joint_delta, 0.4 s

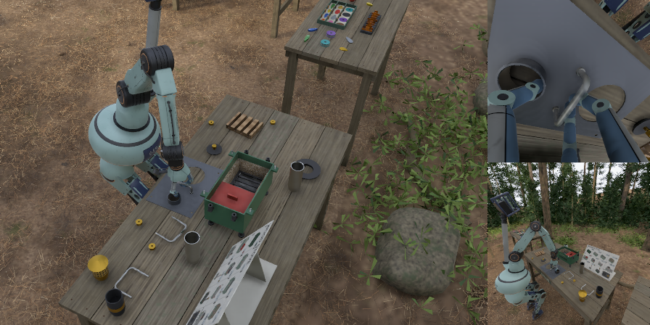R joints 34 24 126 30 30 -151, 292 -175 29, 0 18 -98, -1 98 18, 30, tips 0 -49 147, 4 7 146, -9 8 144. Torso joints 167. Base. Camera 1046 -1326 1575, -27 65 -71, 90 42 5

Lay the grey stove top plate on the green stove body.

R503487500492515507499t500535489i470478468m529481474
